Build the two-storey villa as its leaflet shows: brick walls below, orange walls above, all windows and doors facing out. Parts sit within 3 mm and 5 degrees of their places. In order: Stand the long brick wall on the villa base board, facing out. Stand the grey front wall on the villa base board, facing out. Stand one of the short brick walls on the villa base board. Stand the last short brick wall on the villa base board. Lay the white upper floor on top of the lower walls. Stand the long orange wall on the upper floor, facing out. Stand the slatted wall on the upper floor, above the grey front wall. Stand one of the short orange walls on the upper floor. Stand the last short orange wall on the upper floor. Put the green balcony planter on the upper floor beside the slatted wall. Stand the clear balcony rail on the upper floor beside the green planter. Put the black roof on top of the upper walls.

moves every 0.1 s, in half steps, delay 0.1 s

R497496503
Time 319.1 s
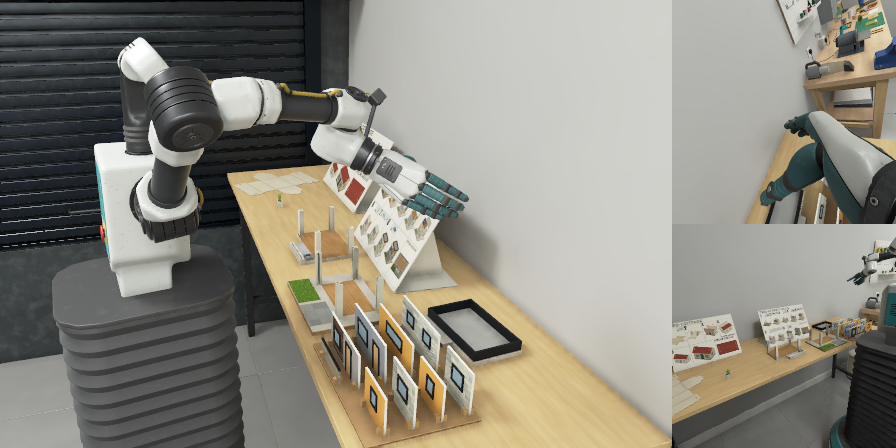C522 R550584507576547545545512411096t515488623i521606624m504606625r487607622l472604602e445538460

hold
Ri501500500r500489501l500498501
R500498503i502500500m501500500r500458494l502476507
Rm502500500r502437467l506446496
Rm502500500r503452448l507440467
Ri501500500l505464455
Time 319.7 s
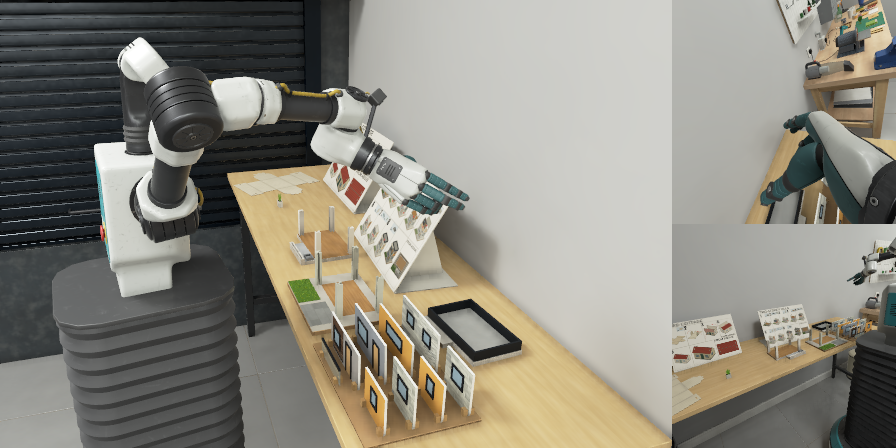C522 R550584507576547545545512411096t515488623i523605624m505606625r489548600l476560604e445538460

Rl501491466
Rl500501485
Rt500501500i500499500m500499500r500500495
R500504500501502501500t500512501i500485501m500488500l500501498
R500514497504506507500i500485501
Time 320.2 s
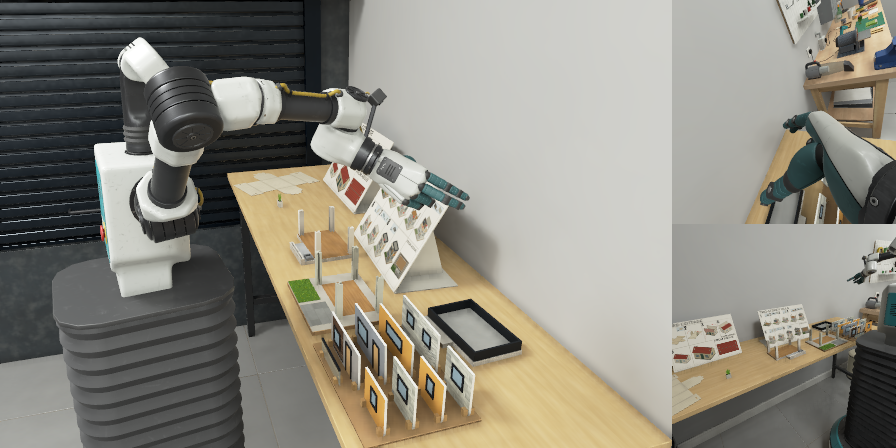C522 R550584507576547545545512411096t515489623i524604625m506605625r490540568l479539560e445538460

R503530492508512514500t500514501i500488500m500488500
R503548486512518521500t500512500i500489500m500488500
R502560484514522526500t500513500i500488500m500488500
R500562483515522527500t500513500i500488500m500488500
R496562484515522530500t500511500i500488500m500488500
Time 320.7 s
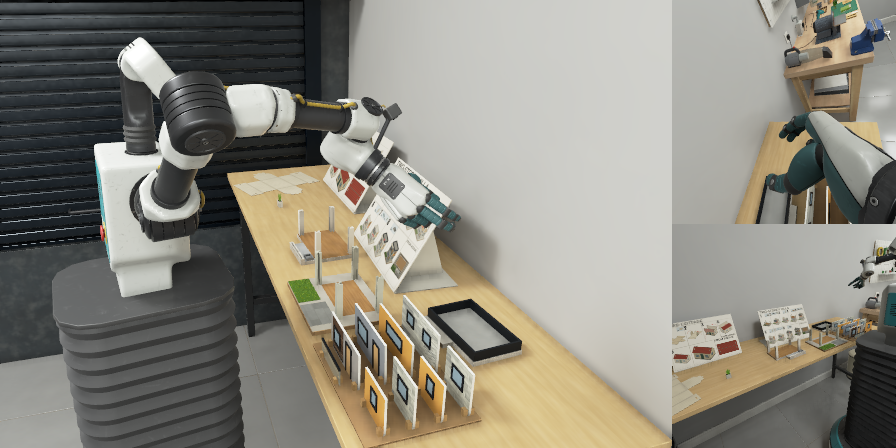C522 R550596503574555539529526408056t515511624i524580625m506584625r490540566l478539560e449540461

R492562483515524530500t500510500i500489500m500488500
R489562486514524529500t500509500i500495500m500490500
R488560487514522529500t500503500i500497500m500495500
R483560488514522529500t500503500m500497500
R483558488512524530500t500503499i500497499m500498499
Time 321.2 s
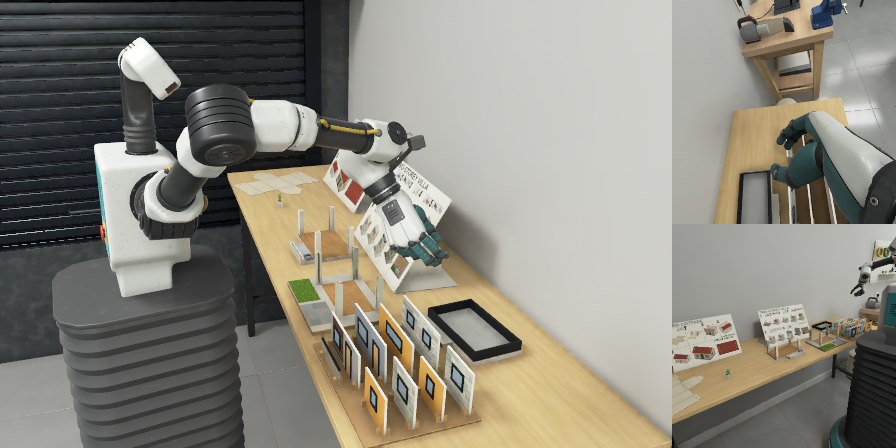C522 R548613499565568533502543410030t515524625i524568626m506569625r490540566l478539560e457545461

R480556491512524530500t501512497i499493498m500494498r500501498l501500498
R479552492512524530500t500504499i500498499m500498499r500500499l501500499
R476552492512522530500t500507498i500497499m500496499r500500498l500500498
R473550492512522530500t499495501i501504501m500503501r500500501l500500501
R472548494514522529500
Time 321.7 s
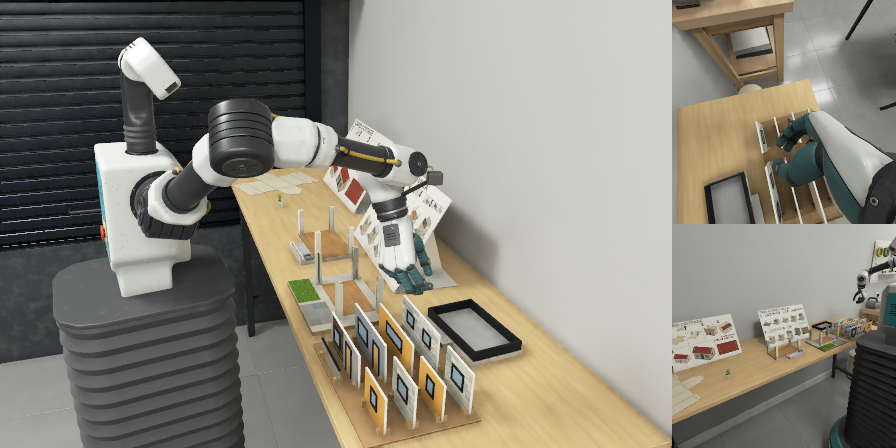C522 R543628496552580529472549417016t515532622i523563624m506564624r490540564l479539558e464550462

R472544497514522529500t500494502
R470544498512524530500
R470542498512524530500
R469540499512524530500
R472536499512522530500
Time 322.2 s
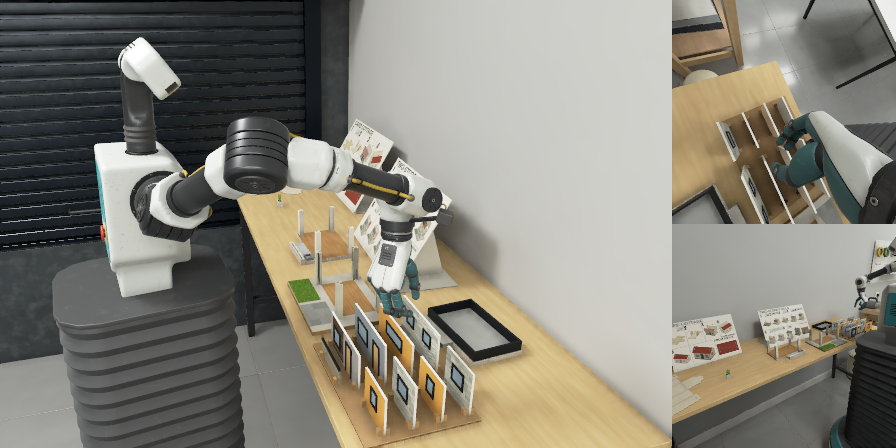C522 R535640495536588530444546432026t515526624i524567625m506567625r490540566l479539560e470556462

R472534499512522530500
R470532501515522530500
R469530502515524530500
R472526502514524529500
R473524501514522529500
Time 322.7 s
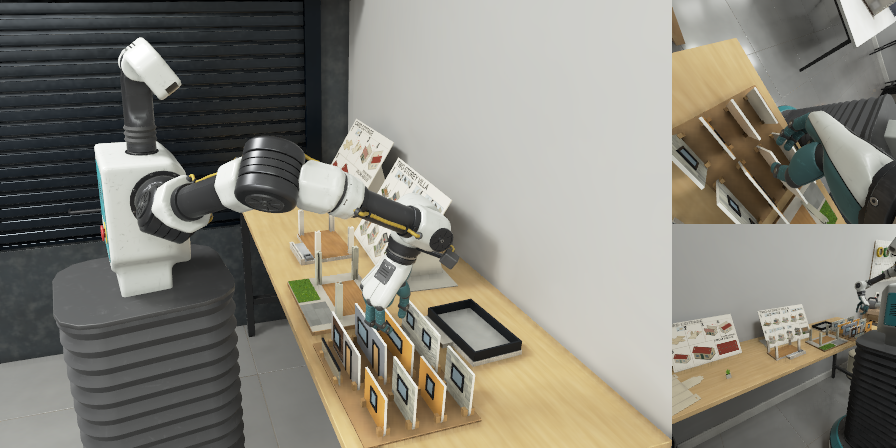C522 R528650495519592535421535450026t515526625i524567625m506567625r490540566l479539560e475563461

R474522502514522529500
R476520501514524529500
R476518501515524527500
R479516501515524527500
R480514500515524527500
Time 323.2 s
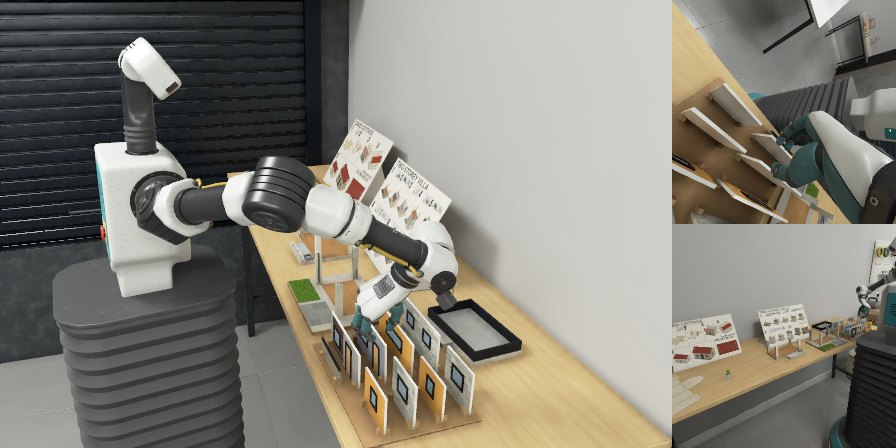C522 R522655495504589545406518472026t515526625i524567625m506567625r490540566l479539560e478571460

R484512498514524526500
R486510497515524524500
R489506497514522520500
R492504497511516514500
R493500498505510509500
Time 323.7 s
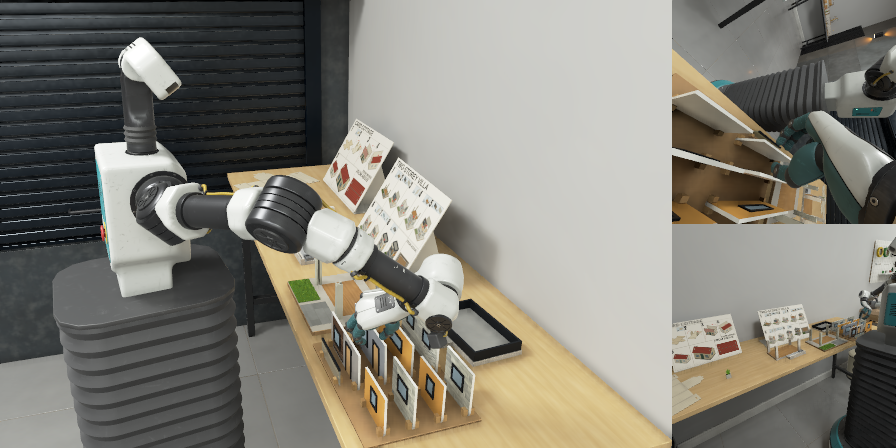C522 R519658495496583555400500493026t515526625i524567625m506567625r490540566l479539560e480578458

hold
hold
hold
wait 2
R494494503
hold
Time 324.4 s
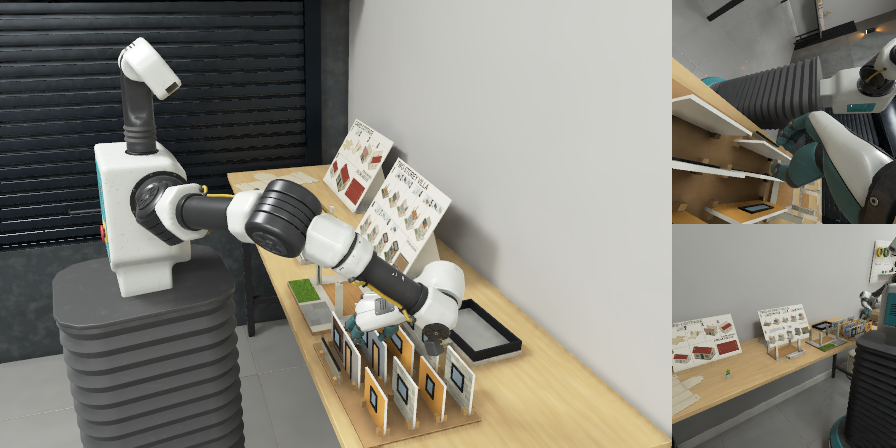C522 R518659495495582557400497496026t515526625i524567625m506567625r490540566l479539560e479580458

hold
hold
B501499504
B506496516
B514491534
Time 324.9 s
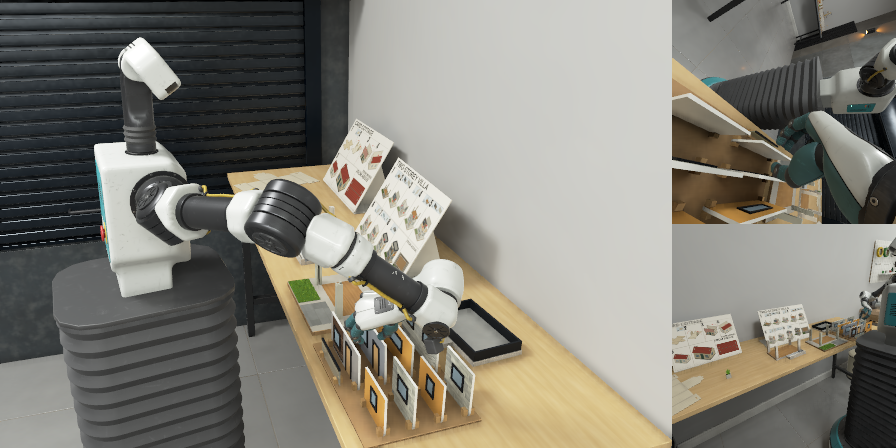C522 R518658496495582557400498495026t515526625i524567625m506567625r490540566l479539560e480579458

B521486551
B525484561
B526483565
B524485559
B519488547
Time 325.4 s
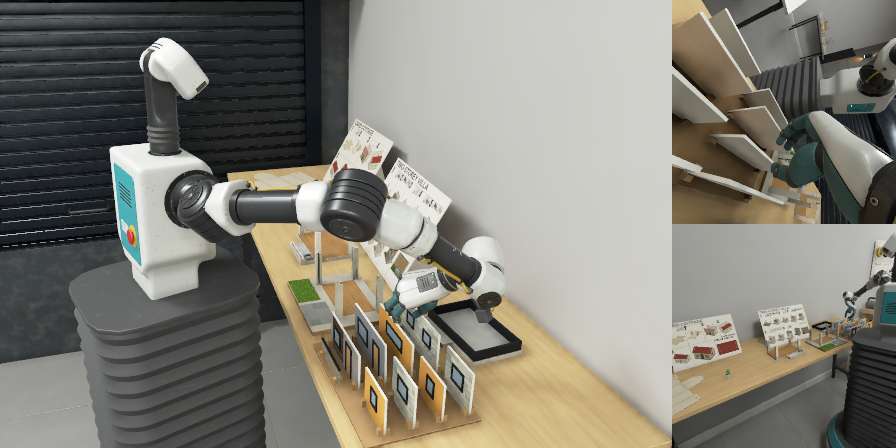C522 R541659519484582555403497476026t515526625i524567625m506567625r490540566l479539560e506580473

B511493529
R489492500501500499500
hold
hold
hold
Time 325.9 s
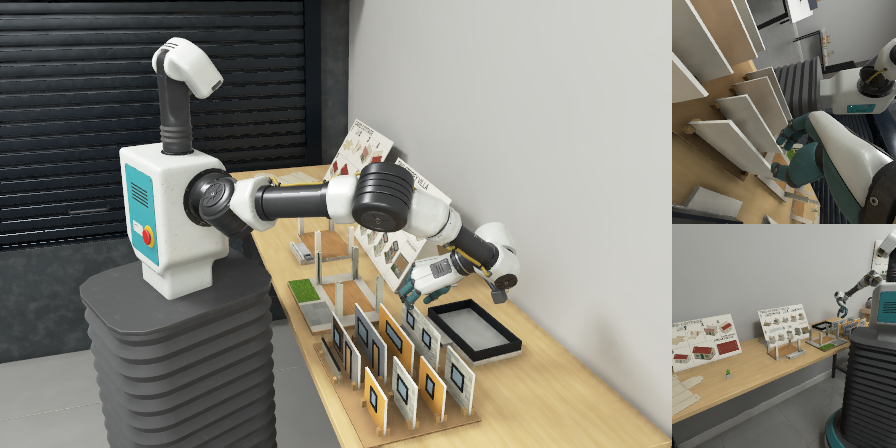C522 R546658529480582554405498469026t515526625i524567625m506567625r490540566l479539560e519579482

hold
hold
hold
hold
hold
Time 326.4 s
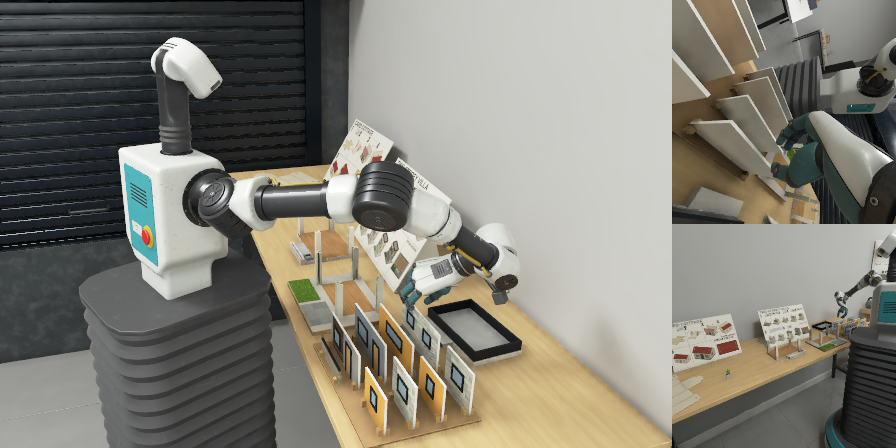C522 R546659529480582554405497469026t515526625i524567625m506567625r490540566l479539560e519579483

R500510506
R505526511
R504536510500498500500
R501536504
R499528501
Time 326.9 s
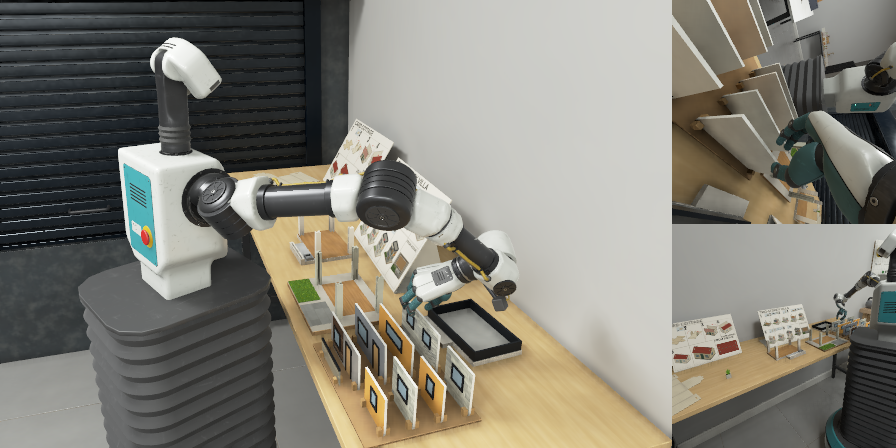C522 R547664531480582554405497468026t515526625i524567625m506567625r490540566l479539560e521580487

R497520500t500506500i500496500m500496500
R496508501
R496502498t500506500i500496500m500496500
R497498500t500505500i500496500m500496500
R497500500t500505500i500496500m500496500
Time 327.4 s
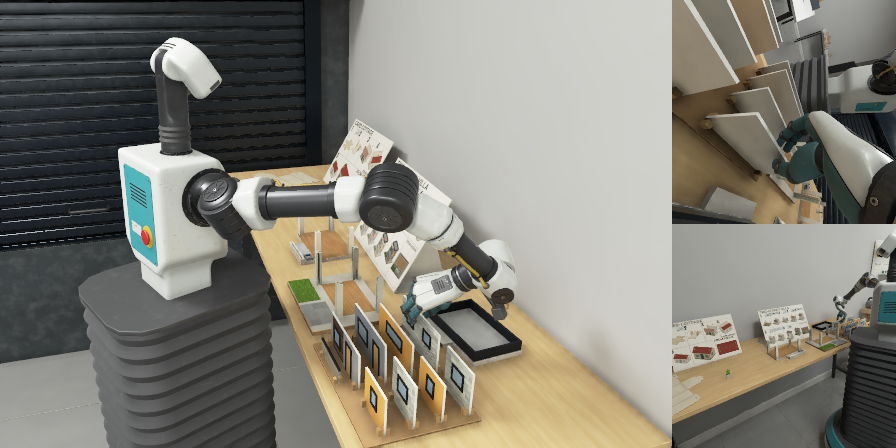C522 R547669531480582554405497468016t515532625i524563625m506563625r490540566l479539560e523582490

Rt500505500i500496500m500496500
Rt500505500i500496500m500496500
R497498500t500505500i500496500m500496500
Rt500505500i500495500m500495500
Rt500500499i500495500m501500500
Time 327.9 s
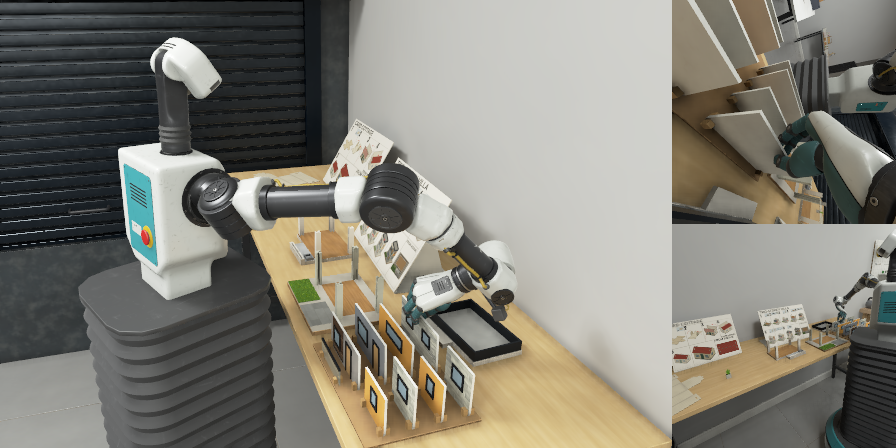C522 R548669531480582554405498468003t515539625i524557625m506557625r490540566l479539560e523583490

R496498501t500505498i499499499m500499499
Rt501512496i498498498m500497498r500500498l500500498
Rt502518494i498495498m499494497r500500497
Rt502517494i498493498m499493497l501500497
R497488500i499492497m499492496r500500497
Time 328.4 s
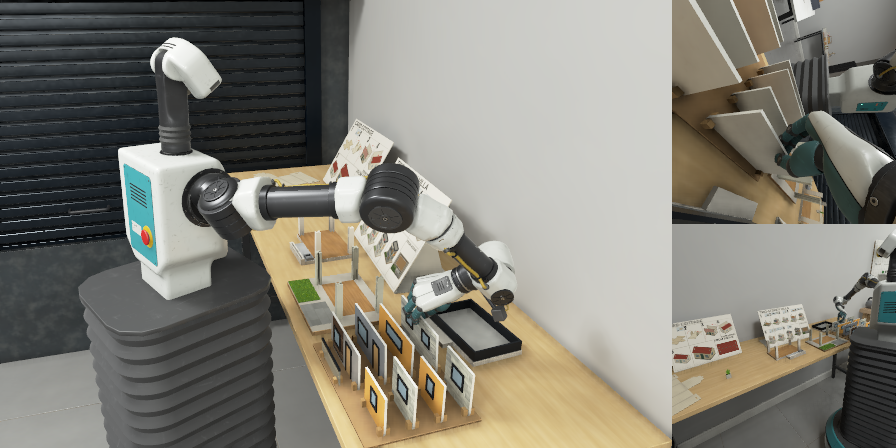C522 R548669531480582554405498468000t515541624i523556625m506557625r490540564l479539558e523583490

R496470501t502515494r500500497l501501498
R497442503r500500497l500500498
R497414503r500500497l500500498
R500396503501504499500
R501390507503506497500r500501497l500501498
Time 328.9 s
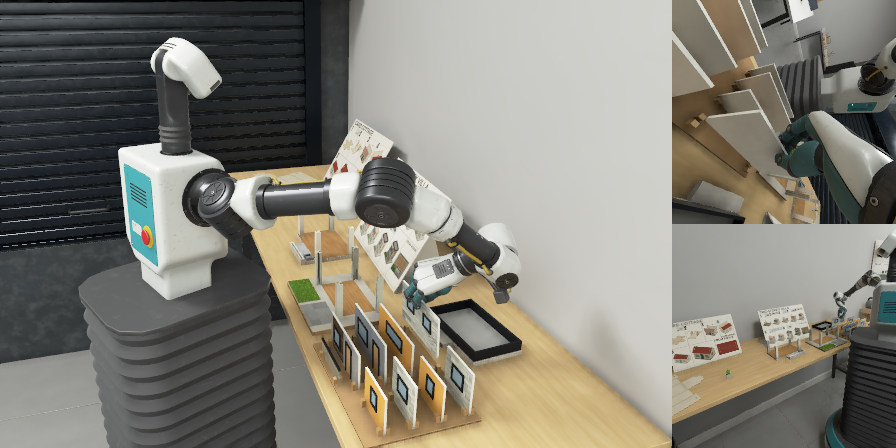C522 R548657531480582554405498468000t515541624i524556625m506557625r491540559l479540554e520579486

R507406516503512494500
R516436529504522490500
R525470537509532489500r499501499l500501498
R527494540509536489500
R529506539509536489500
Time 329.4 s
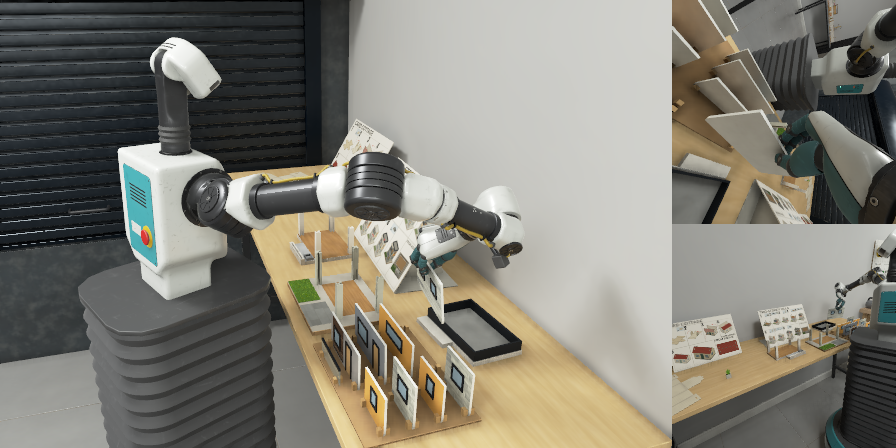C522 R553640538496580560401506486000t515541624i524556625m506557625r490541557l478541551e515574479

R530508537510536490500r500502499
R532506536510536490500
R533504532510536493500
R533502529509538495500
R533502526509538495500
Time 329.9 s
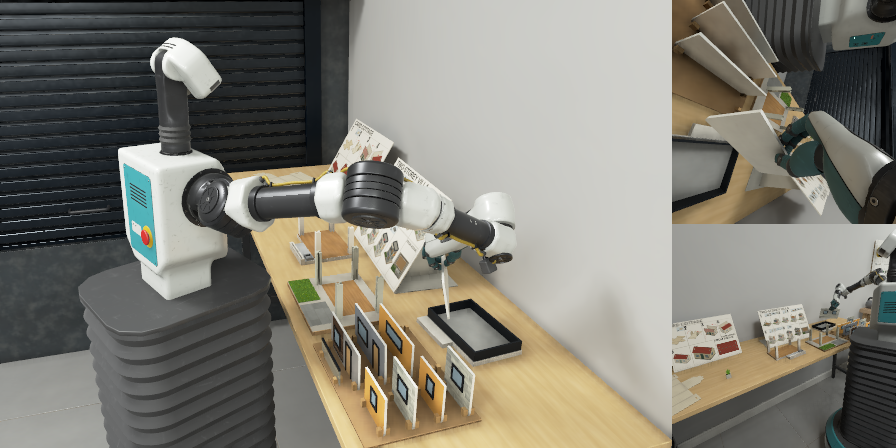C522 R563643547521575563402512518000t515541624i524556625m506557625r490543556l478542551e514576476

R533498526510538496500
R532498522510536499500
R532498519508536500500
R534498515508536500500
R534496512508538500500
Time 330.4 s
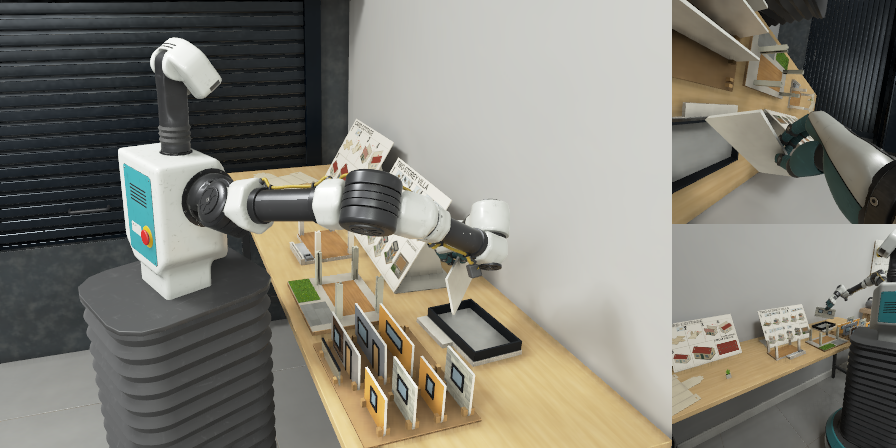C522 R573643552542570557414511549000t515541624i524556625m506557625r490543556l478542551e514579473

R532496511510538502500
R532496508508538503500
R531496506508536503500
R530496502508536503500
R530496499510536504500
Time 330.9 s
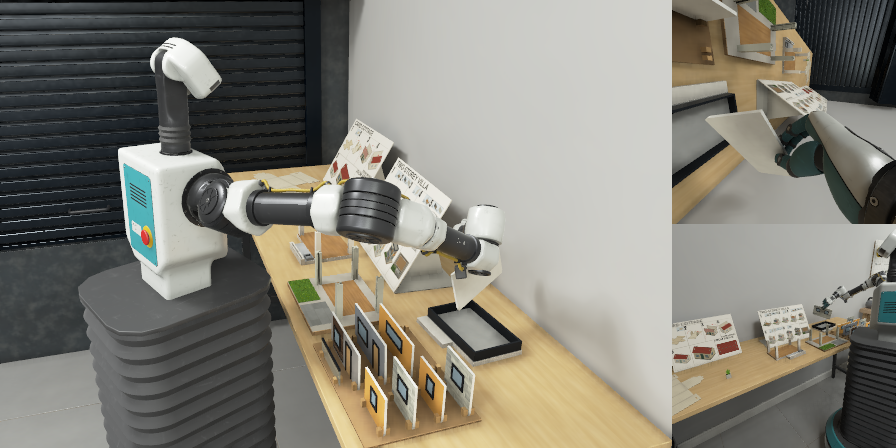C522 R582643554557568546434505575000t515541624i524556625m506557625r490543556l478542551e513582471

R530496496510536507500
R527498494510536507500
R521500493508532506500
R514498495506524503500
R509496497501514501500
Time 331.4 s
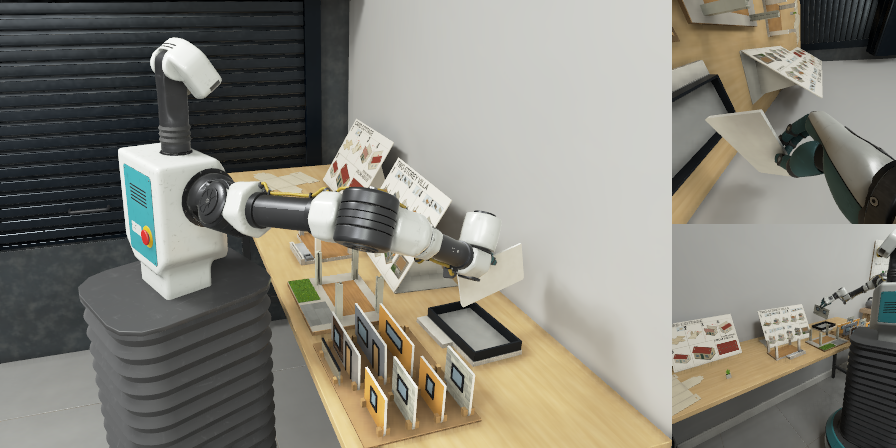C522 R590644552565569533459495591000t515541624i524556625m506557625r490543556l478542551e512585469

hold
hold
hold
R496492498501500499500
R496480498e499486499
R497462500e499462501
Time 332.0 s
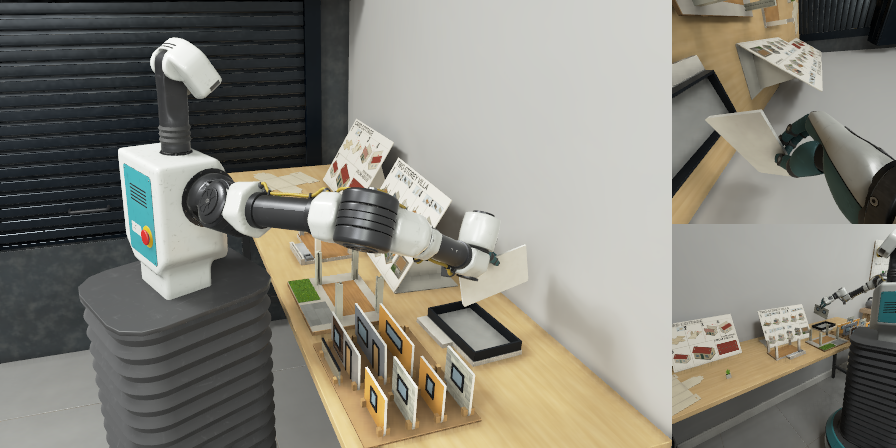C522 R591644551566569531463494593000t515541624i524556625m506557625r490543556l478542551e511585468

R496444501e498444504
R493440501e497446500
R494442500e497448500
R496452498e500450503
R497456500e500450503
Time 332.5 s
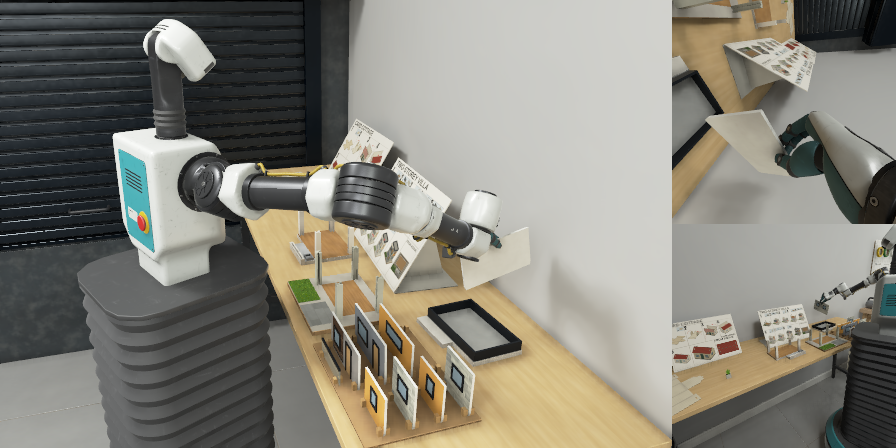C522 R591631551566568531463494593000t515541624i524556625m506557625r490543556l478542551e511573469

R497456500t502514495i498492497e500450503
R497456500e501450504
R496454501e501450504
R496460501e503452506
R496476501e503466506
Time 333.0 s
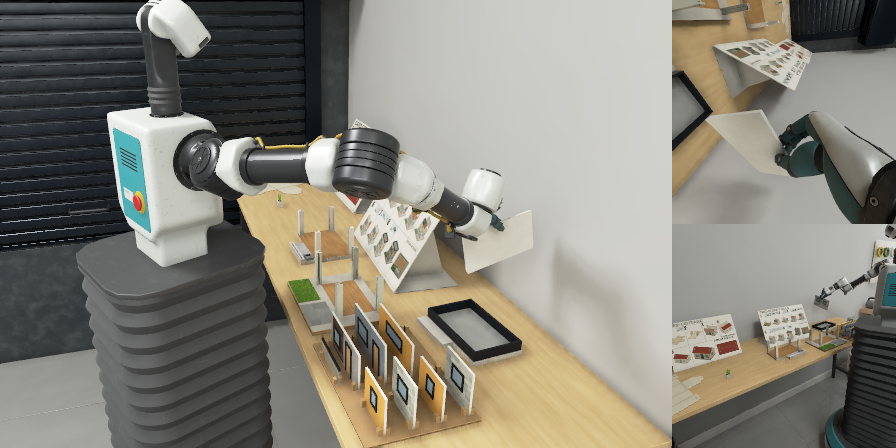C522 R591621551566568531463494593000t515541624i524556625m506556625r490543556l478542551e511560470

R497492500
hold
hold
hold
hold
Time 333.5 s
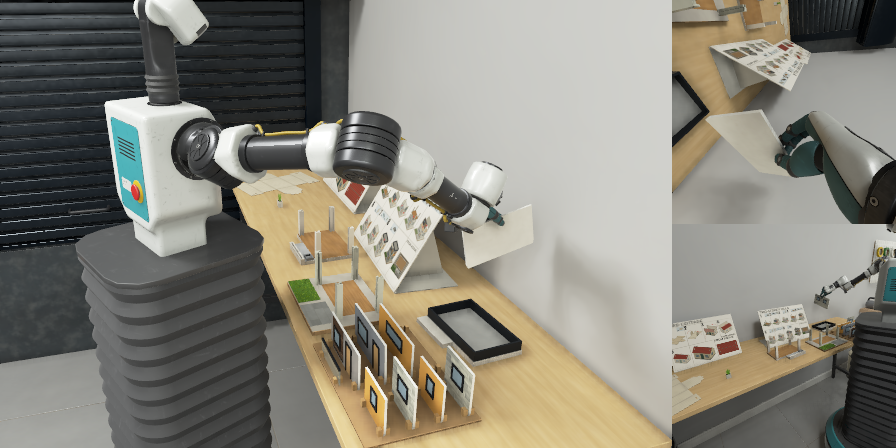C522 R591619551566568531463494593000t515541624i524556625m506556625r490543556l478542551e511555470

hold
B500504498
B499512494
B499522489
B498531484
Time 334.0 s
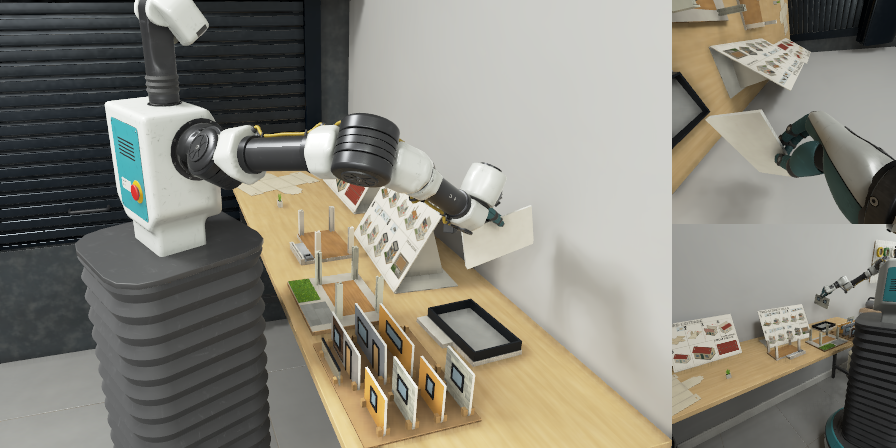C522 R590619551566569530464494593000t515541624i524556625m506556625r490543556l478542551e510555471

B498539479
B498546476
B498553472
B497558469
B497563466
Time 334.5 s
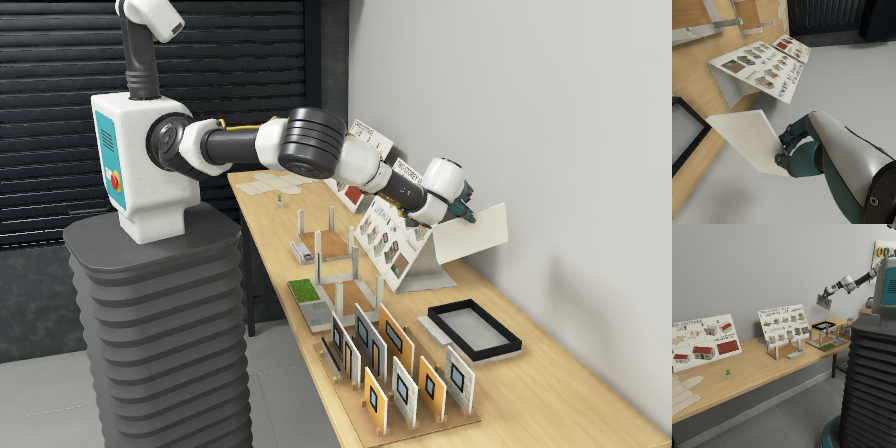C522 R573618554569568525472494596000t515541624i524556625m506556625r490543556l478542551e489555479

B498568464
B498570463
B497571463
B497571463
B498571463
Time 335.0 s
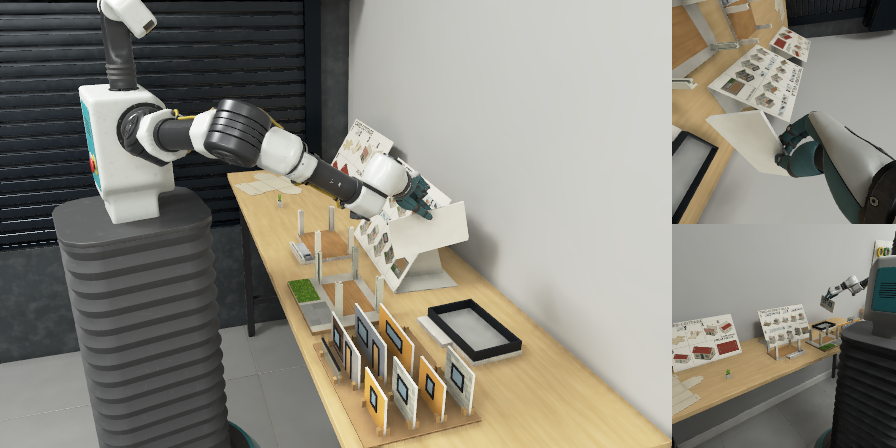C522 R549618559571568516484494599000t515541624i524556625m506556625r490543556l478542551e457555495

B498569463
B498564466
B497560468
B498554471
B498548474
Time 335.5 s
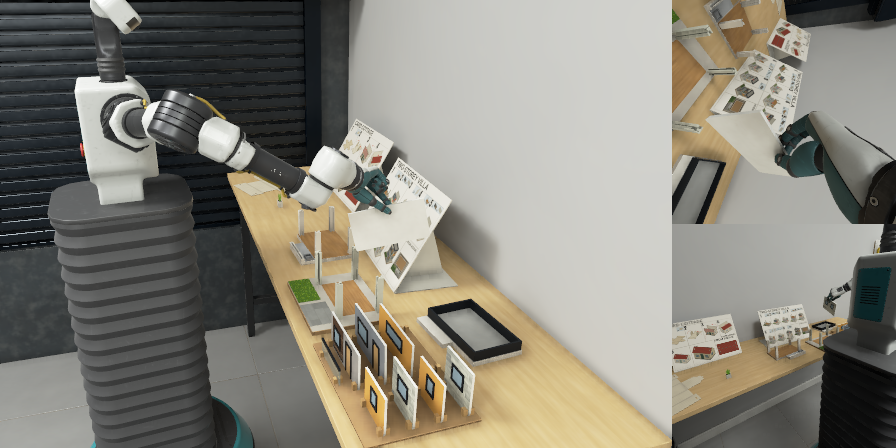C522 R527618567573568507497494600000t515541624i524556625m506556625r490543556l478542551e427555516

B498541479
B498534483
B498524487
Rt501514495i498491497 B499515491
hold
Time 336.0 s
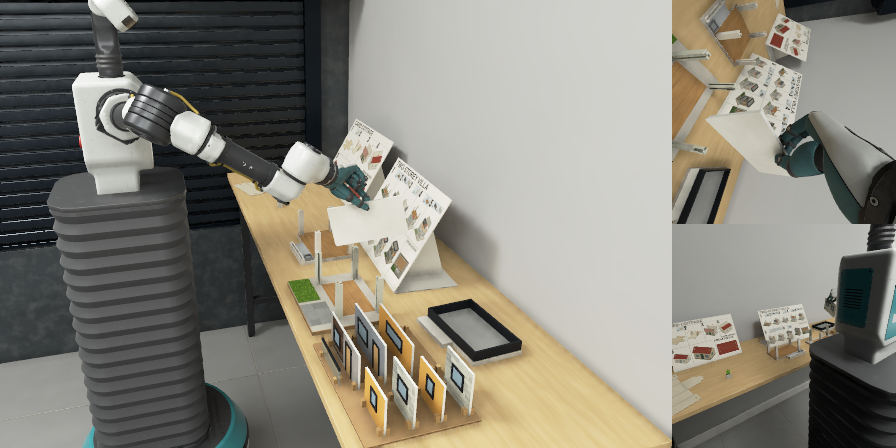C522 R516618573573568502503494600000t515541624i524556625m506556625r490543556l478542551e412556530

hold
hold
hold
hold
hold
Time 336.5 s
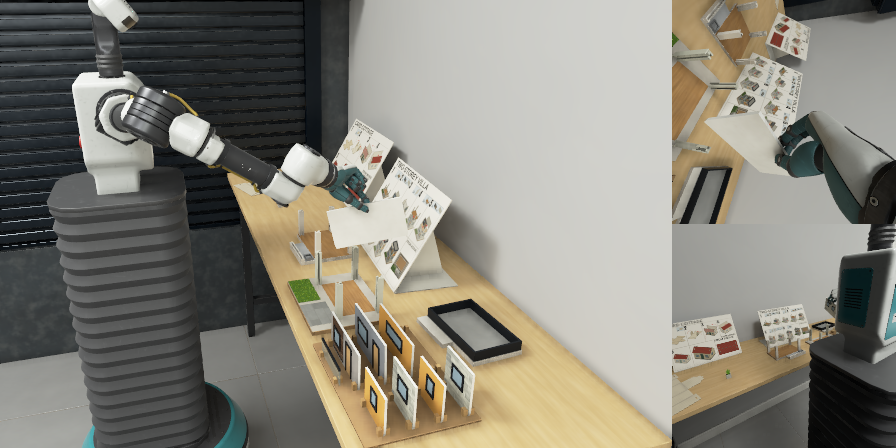C522 R516619572573568502503494600000t514540624i524555625m506556625r490543556l478542551e410555530

hold
hold
hold
hold
hold
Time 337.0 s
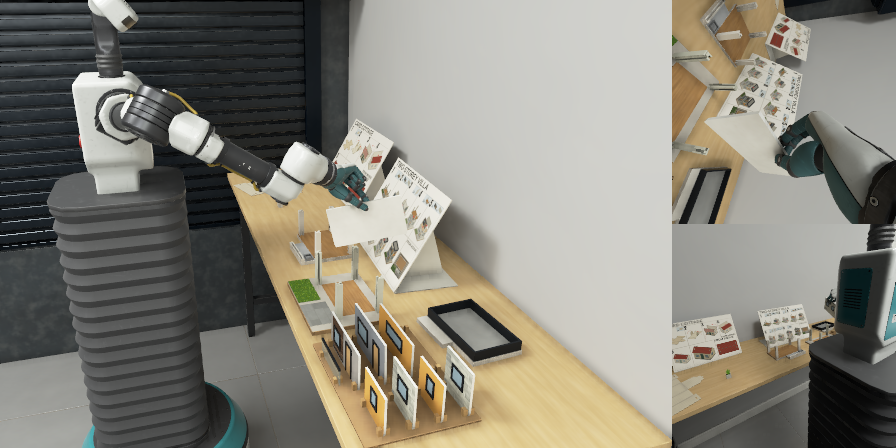C522 R516618573573568502503494600000t514540624i524555625m506556625r490543556l478542551e410555531

R500490494502504496500
R505484485503510492500
R511478468506518486500
R514474456506522483500
R512476461507520485500
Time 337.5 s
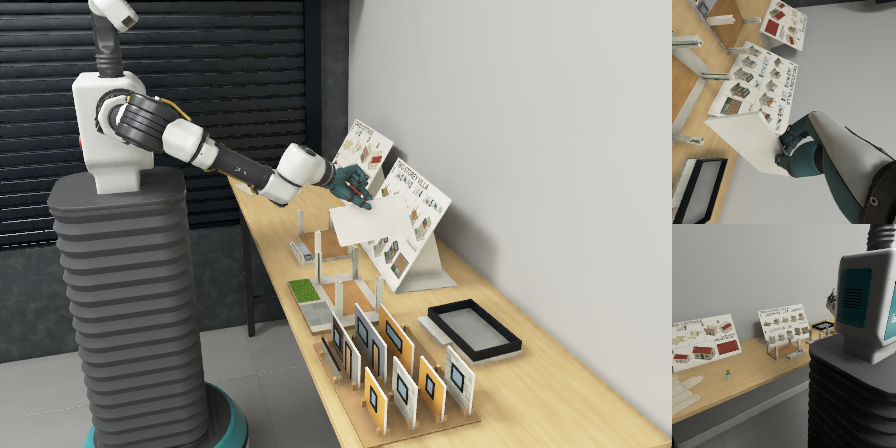C522 R518615568577563497512491599000t514540624i524555625m506556625r490543556l478542551e407559528

R508482473506516489500
R502490490
R499494499
R499496501499500499500
hold
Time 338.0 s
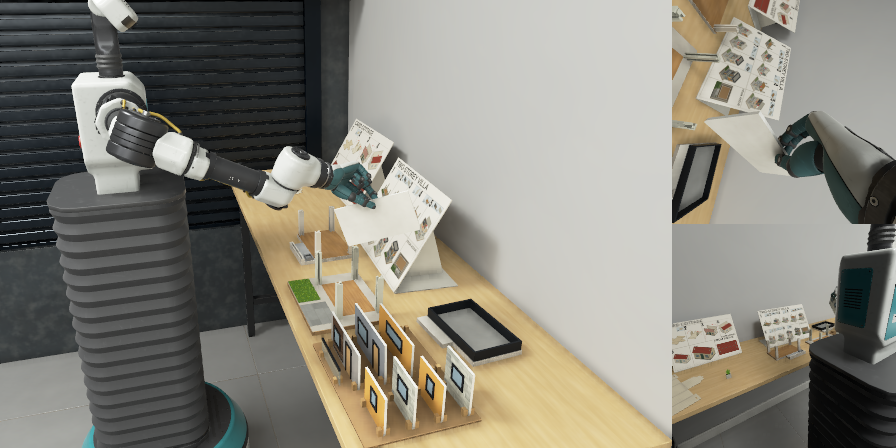C522 R520613562581559492520487597000t514540624i524555625m506556625r490543556l478542551e403565525

hold
hold
R497494500500502500500
R499492493501506499500
R503486480507514496500
R508484465511522495500
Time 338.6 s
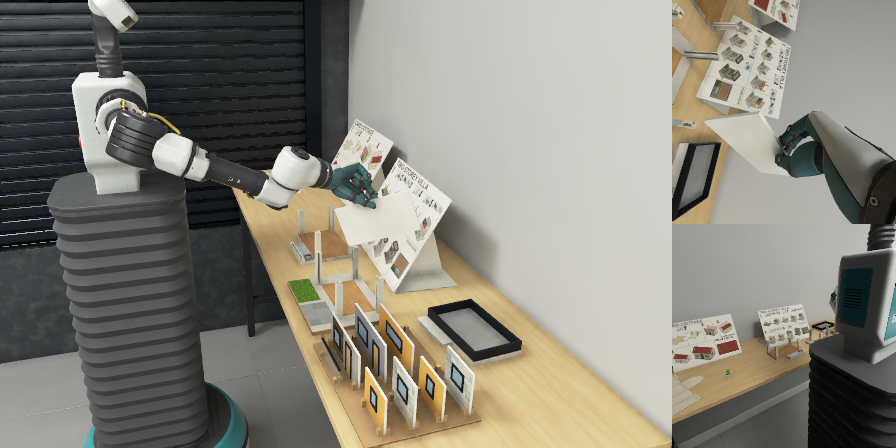C522 R520612562581558490521486597000t514540624i524555625m506556625r490543556l478542551e402566525

R511482456516530490500
R509484458516534488500
R506488469514530489500
R506492480512526489500
R506496489510522490500e488590511
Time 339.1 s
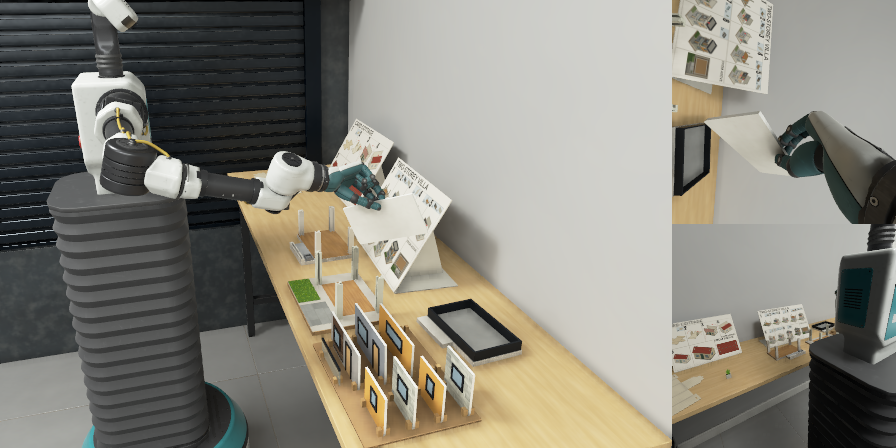C522 R523609551581554478542473587000t514540624i524555625m506556625r490543556l478542551e397580522

R507500496510520490500
R506494503507514490500
R503500503506512492500
R501498501503508494500
R500496503
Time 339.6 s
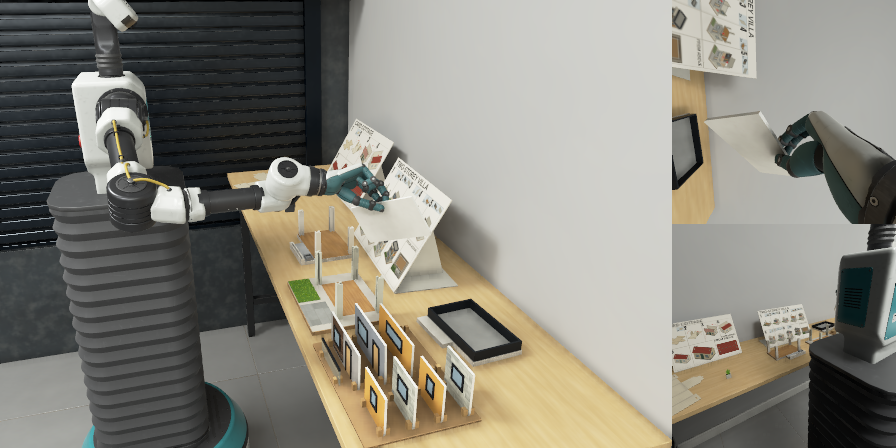C522 R524609549581550469552462577000t514540624i524555625m506556625r490543556l478542551e396600527

hold
R497496503500502500500
hold
hold
R503498506504504499500
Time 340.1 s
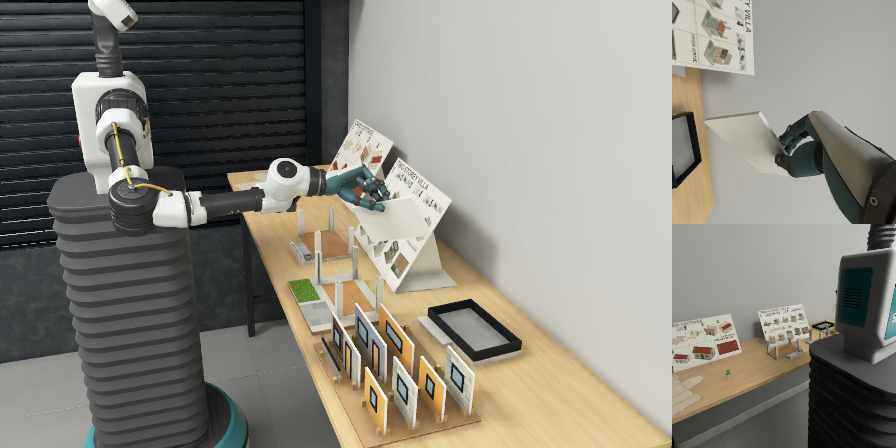C522 R525609549581549468553461575000t514540624i524555625m506556625r490543556l478542551e396602527

R507500510510508499500t502514495i498491496m500493497
R512504524517516500500
R515508539523522503500
R517516556524528508500
R517526564521528513500
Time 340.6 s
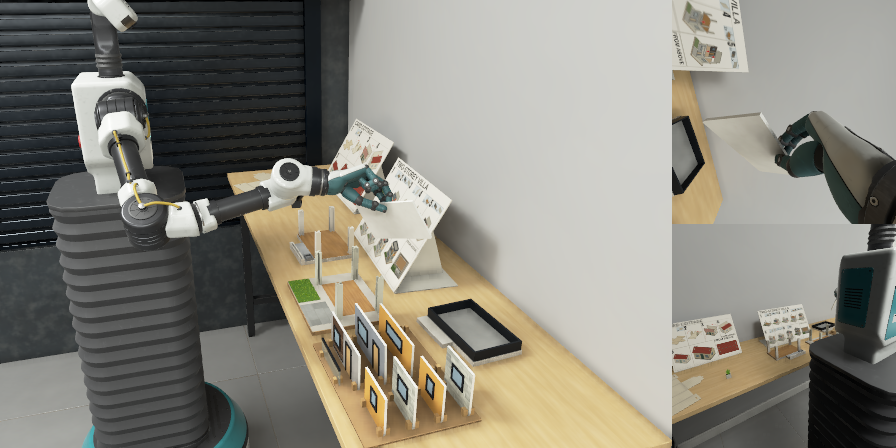C522 R527611553577553466561454565000t514540624i523555625m506556625r490543556l478542551e400615536

R514540567514528520500
R507548560507528524500
R499554562502526528500
R490552565501522533500
R483546577499520534500
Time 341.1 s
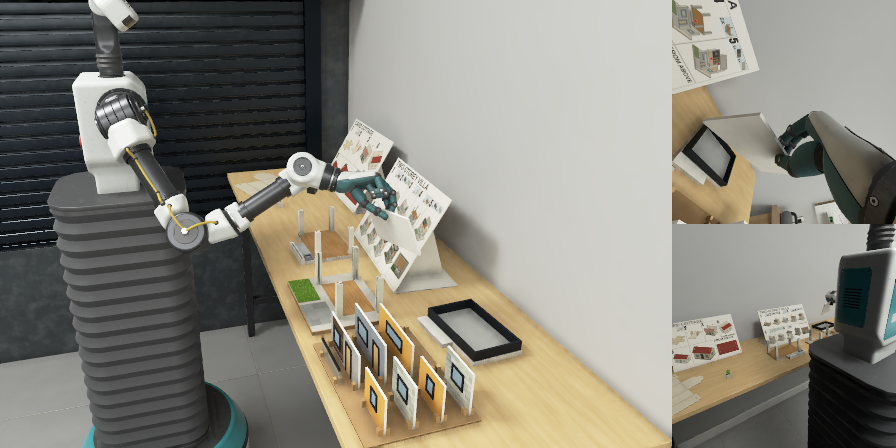C522 R529622568557569456581461543000t514540624i523555625m506556625r490543556l478542551e413634568

R477542589499518534500
R471542594499514534500
R470542587499510531500
R474538566499506523500
R481530543500504514500
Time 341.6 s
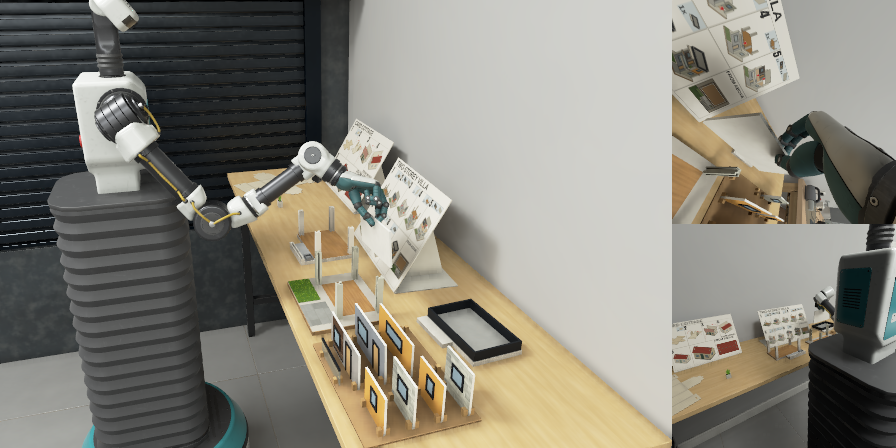C522 R523635589528582450594487531000t514540624i523555625m506556625r490543556l478542551e419637598

R488516520
hold
hold
R499496501
hold
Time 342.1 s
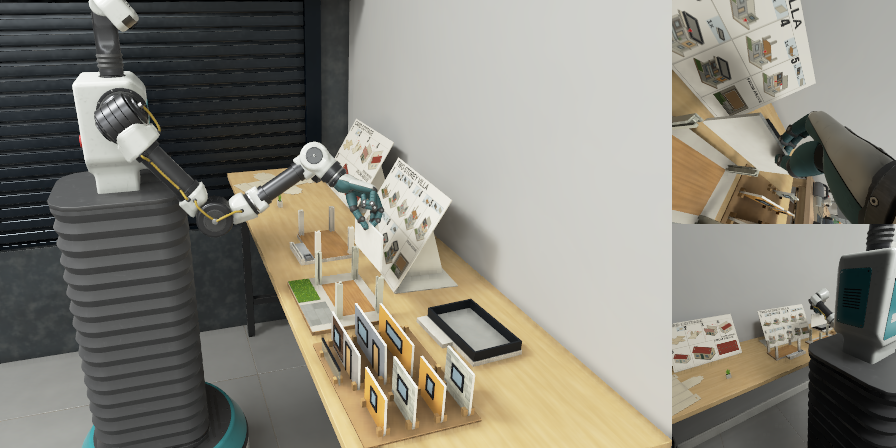C522 R520640594522583449595493529000t514540624i523555625m506556625r490543556l478542551e419638604

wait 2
R496500501
R496506501499502499500
R494510503496504498500
R496508504496504498500
R497504503
